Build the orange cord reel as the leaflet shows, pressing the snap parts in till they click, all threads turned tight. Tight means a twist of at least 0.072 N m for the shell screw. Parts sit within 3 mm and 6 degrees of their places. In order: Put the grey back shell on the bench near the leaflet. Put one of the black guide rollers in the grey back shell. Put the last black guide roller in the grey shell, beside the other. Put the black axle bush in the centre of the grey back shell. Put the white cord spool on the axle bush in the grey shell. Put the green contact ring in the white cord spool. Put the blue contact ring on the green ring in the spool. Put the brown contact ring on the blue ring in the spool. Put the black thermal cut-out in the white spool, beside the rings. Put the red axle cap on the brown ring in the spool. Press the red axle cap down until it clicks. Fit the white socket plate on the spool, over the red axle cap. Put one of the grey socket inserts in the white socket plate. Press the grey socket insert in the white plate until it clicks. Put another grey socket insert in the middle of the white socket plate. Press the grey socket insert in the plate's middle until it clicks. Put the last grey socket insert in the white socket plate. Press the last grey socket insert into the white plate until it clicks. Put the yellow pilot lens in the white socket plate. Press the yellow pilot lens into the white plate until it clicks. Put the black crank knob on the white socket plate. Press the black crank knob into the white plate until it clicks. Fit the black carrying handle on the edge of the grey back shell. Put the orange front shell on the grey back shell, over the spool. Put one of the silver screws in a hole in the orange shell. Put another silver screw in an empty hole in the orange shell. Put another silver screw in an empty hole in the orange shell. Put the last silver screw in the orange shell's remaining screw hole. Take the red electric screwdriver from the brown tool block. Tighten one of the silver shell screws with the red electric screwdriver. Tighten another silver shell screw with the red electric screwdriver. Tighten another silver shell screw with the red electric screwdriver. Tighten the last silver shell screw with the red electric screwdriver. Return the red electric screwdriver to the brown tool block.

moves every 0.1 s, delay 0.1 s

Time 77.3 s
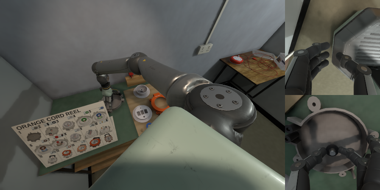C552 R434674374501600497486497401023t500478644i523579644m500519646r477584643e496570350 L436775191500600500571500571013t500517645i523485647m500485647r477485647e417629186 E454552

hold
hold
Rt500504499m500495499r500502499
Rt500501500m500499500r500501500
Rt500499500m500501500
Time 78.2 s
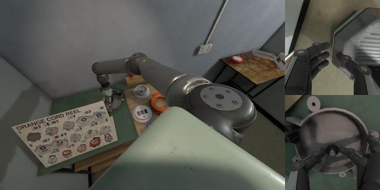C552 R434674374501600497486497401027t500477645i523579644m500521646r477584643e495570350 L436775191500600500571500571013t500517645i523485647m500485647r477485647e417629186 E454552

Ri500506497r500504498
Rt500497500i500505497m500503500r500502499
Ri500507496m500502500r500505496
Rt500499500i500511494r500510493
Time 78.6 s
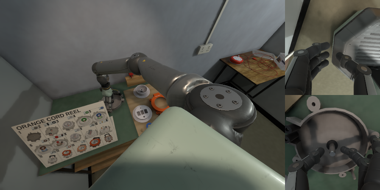C552 R434674374501600497486497401035t500473645i523584642m500525646r477587641e495570350 L436775191500600500571500571013t500517645i523485647m500485647r477485647e417629186 E454552

Ri500514491r500508494
R501495500t500499500i500511492m500501500
R501490499i500508494r500510492
R501489499i500505496
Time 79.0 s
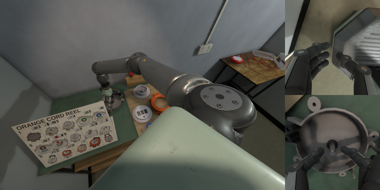C552 R434673374501600497486498401036t500472645i523598633m500526646r477593637e496570350 L436775191500600500571500571013t500517645i523485647m500485647r477485647e417629186 E454552

Ri500503497
hold
Ri500501499r500502498
hold
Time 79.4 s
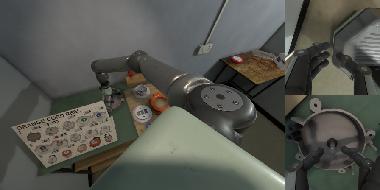C552 R434671374501600497486498401037t500472645i523601630m500527646r477602630e496569351 L436775191500600500571500571013t500517645i523485647m500485647r477485647e417629186 E454552

R503494500500501500500t500501500m500499500
R507485502t500504499i500498502m500494499r500500499
R516480506500505500500t500501500i500499500m500499500r500502498
R528482511499510500500t500502500m500497500
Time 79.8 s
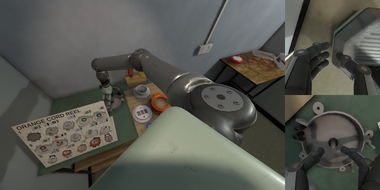C552 R436667375501600498484498401033t500473645i523602630m500524646r477599632e499567353 L436775191500600500571500571013t500517645i523485647m500485647r477485647e417629186 E454552

R538487516499515500500t500500501i500501499m500501501e535491515
R546492520499517500500
R549496521499518501500m500501500r500504496
R550500521499519501500
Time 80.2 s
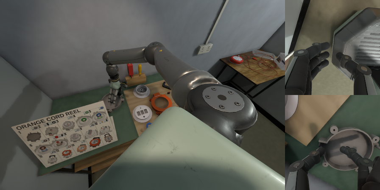C552 R453662383500600497462497408033t500474645i523603629m500525647r477599632e514563359 L436775191500600500571500571013t500517645i523485647m500485647r477485647e417629186 E454552

R550500521499518500500
R549500521499518500500
R549500521499519501500
R549500520499518501500
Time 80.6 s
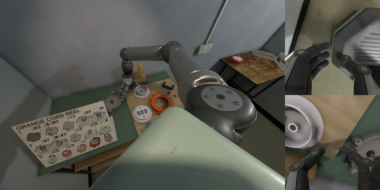C552 R475663392498600496437495422033t500474645i523603629m500525646r477599632e534563362 L436775191500600500571500571013t500517645i523485647m500485647r477485647e416629185 E454552

R544500519499516501500
R538503516500514500500
R528505511500511500500
R519508507500508500500
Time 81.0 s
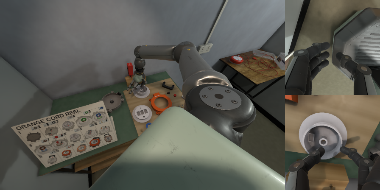C552 R492664400496600496421494439033t500473645i523603629m500525646r477599632e548564361 L436775191500600500571500571013t500517645i523485647m500485647r477485647e416629185 E454552

R511507504500505500500
hold
hold
R500499498
